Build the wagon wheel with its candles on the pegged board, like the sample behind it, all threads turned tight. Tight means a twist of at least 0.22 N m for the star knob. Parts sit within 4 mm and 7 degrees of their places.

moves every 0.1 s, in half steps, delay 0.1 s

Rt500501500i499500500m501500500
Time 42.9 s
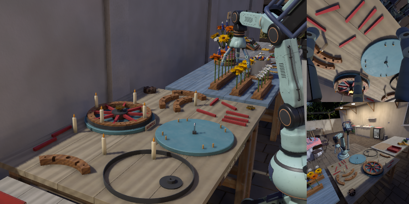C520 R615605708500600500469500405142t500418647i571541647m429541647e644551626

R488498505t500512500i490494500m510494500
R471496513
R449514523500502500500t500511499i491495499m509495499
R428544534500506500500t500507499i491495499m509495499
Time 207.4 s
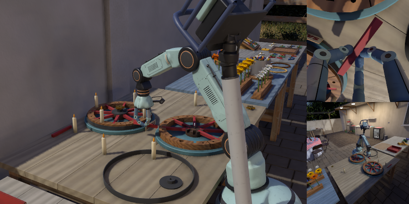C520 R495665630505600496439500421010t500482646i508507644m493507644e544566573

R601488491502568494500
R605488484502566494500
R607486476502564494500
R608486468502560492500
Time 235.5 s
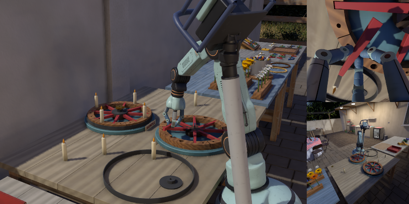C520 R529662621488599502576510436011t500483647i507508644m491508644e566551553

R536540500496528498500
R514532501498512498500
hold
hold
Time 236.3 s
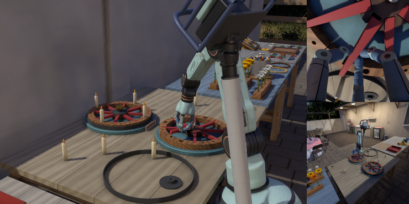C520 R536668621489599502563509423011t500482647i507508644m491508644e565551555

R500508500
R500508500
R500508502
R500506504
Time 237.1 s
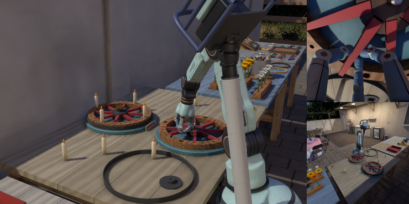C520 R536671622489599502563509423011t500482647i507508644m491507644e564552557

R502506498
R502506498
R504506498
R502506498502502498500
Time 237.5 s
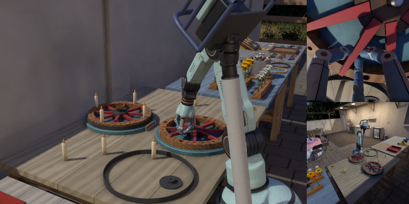C520 R537672622489599502563509423011t500482647i507508644m491508644e564552558

R498508498504502494500i499491497m501495498
R496510498506500492500
R496510500506500492500
R498506500
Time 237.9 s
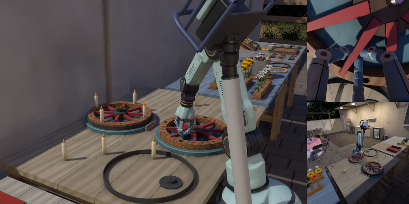C520 R536674621493600506563509423011t500482647i508507644m491507644e563553558

hold
R500500500
hold
Rt500508496i498495498m500496499
Rt500503499i500498499m500499500
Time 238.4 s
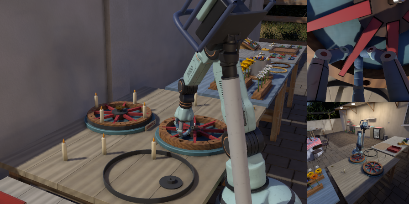C520 R536675621494600507563509423011t500482647i508507644m491508644e563553558

Rt500499500i501501500m499501500
Rt500497500i503502500m497502500
R498500502t500495499i505502500m495502500
Rt500485499i519508502m483508502
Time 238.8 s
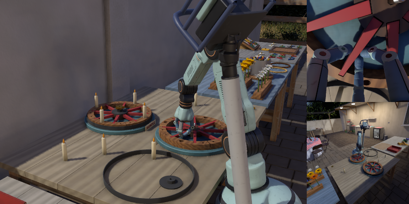C520 R536675621494600507563509423017t500479647i510510644m488509644e563553558

Rt500488500i522509502
Rt500493500i517507502m488505502
R498496500i506502501
R496478494500496500500
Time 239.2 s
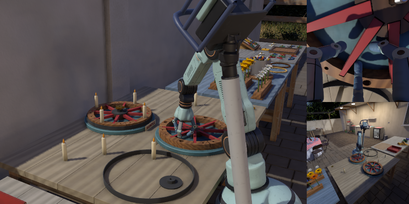C520 R536674622494600507563509423048t500468646i529517646m474516646e563553558

R491460480500490498500
R481460447500478498500
R468470418500468496500m499500500
R461482404500460496500
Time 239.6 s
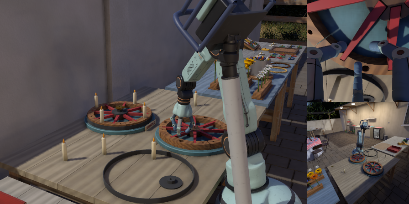C520 R533667614495600506572508431047t500468646i528516646m473516646e566550551

R459490398500452496500
R459494396498446496500
R457494396496442494500
R458492394496438494500
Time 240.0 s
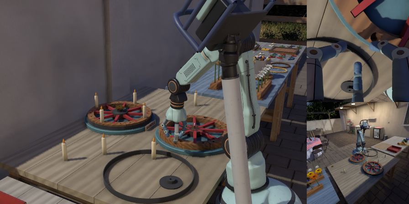C520 R523665589497600505594505466048t500468646i528516646m473516646e574547539

R458492394496438496500
R459494396496440498500
R457494396496440498500
R457498396496444496500
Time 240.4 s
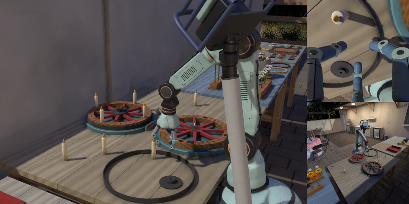C520 R514663566498600503599501511048t500468646i528516646m473516646e579547539

R457504396496446496500
R457520398494452498500
R463536408494460500500
R475556439496474500500
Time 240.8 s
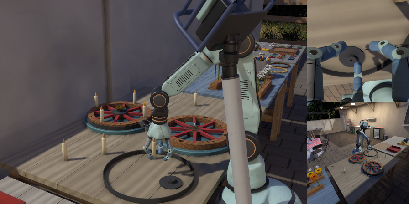C520 R506667544500600501589499545048t500468646i528516646m473516646e572548542

R487564471498486500500
R495544490498494500500
R498516498
hold
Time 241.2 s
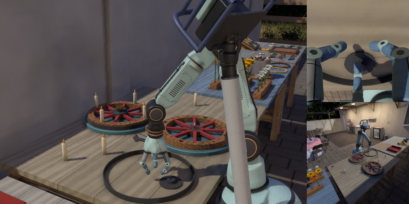C520 R504676540501600500586499551048t500468646i528516646m473516646e564550543

hold
B499500500
B491498502
B476496504
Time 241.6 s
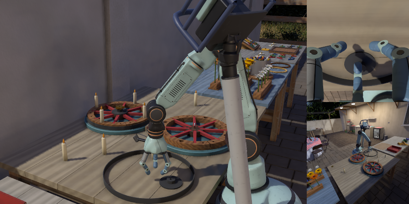C520 R505676540501600500586499551048t500468646i528516646m473516646e565550542

R506498498 B464494506
B462494506
B471495504
B486498502
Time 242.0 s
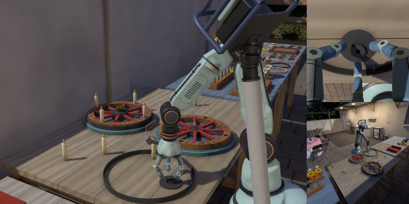C520 R520676534500600500585500553048t500468646i528516646m473516646e579550537

hold
hold
hold
hold
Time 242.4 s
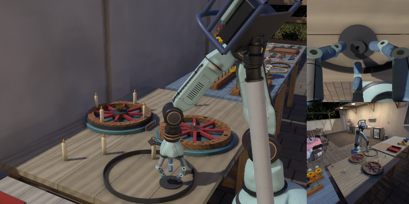C520 R519676534500600500585500553048t500468646i528516646m473516646e579550537

hold
hold
R498514500
R498528500
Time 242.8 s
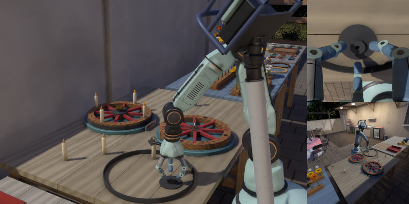C520 R520677534500600500585500553048t500468646i528516646m473516646e578550537

R498532500
R500524500
R502512500
hold
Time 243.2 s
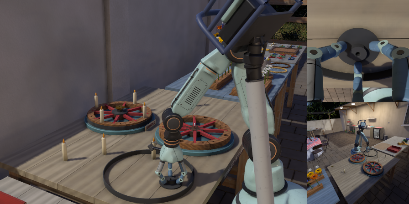C520 R519682534501600500585499553048t500468646i528516646m473516646e574551537

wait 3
Rt500505500i496498500m503498500
hold
Ri496497500m503498500
Rt500505500i496497500m503498500
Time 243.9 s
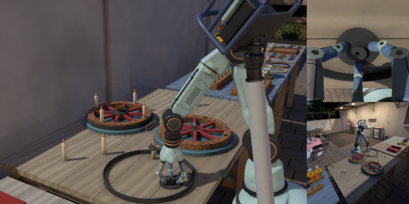C520 R520682534500600500585500553041t500472646i525515646m475514646e574551537

Ri496497500m503498500
Rt500505500i496498500m503498500
Rt500505500i496498500m503498500
Rt500499500i496498500m503498500
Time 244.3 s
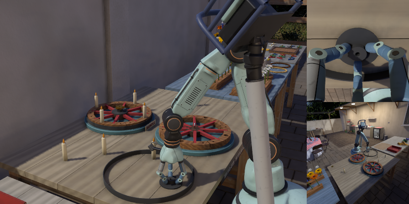C520 R519682534500600500585500553033t500476647i521512647m478512646e574551537

Rt500499500i500500499m504498501
Rt500504498i496498498m503499499
Rt500510497i490494496m508496496
Rt500511496i488493495m510495495
R500496500
R504476508
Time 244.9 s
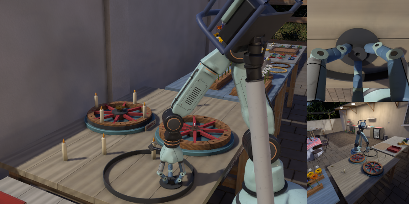C520 R520682534500600500585500553029t500478646i520511646m480512646e574551537

R507452522i489493495m510494495
R519446555t500510496i487492494m512493494
R529450588t500512495i485492493m513492493
R536460606i485491492m514492493
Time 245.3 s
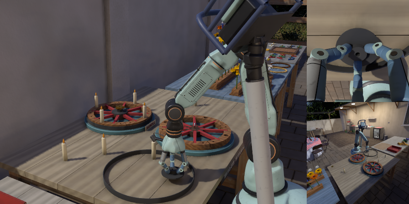C520 R523672545500600500585500553029t500478646i519511646m480511646e585548537

R538470612
R538474616
R538474618
R540474618
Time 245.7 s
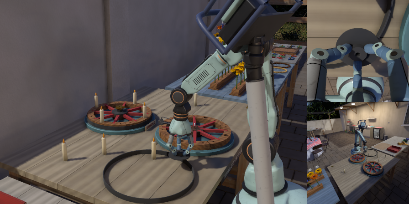C520 R531666570500600499585501553028t500478646i519512646m480511646e589548535

R538476616502498500500
R538476616
R538474616
R538474618i486491493m515494494
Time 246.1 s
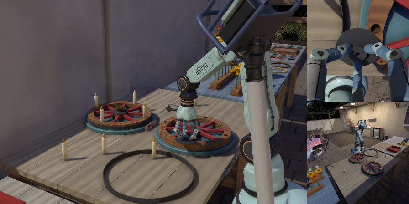C520 R539660594499600499585501553028t500478646i519511646m480511646e585549538

R538476618
R538476616
R540476618
R538482618
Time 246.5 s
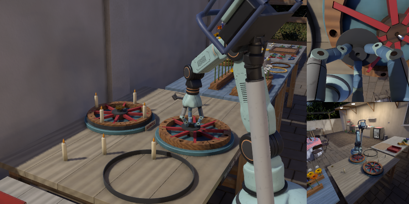C520 R548655620499600499585501553029t500478646i519511646m480512646e579552550

R534496608
R526520577
R514538541
R505528516
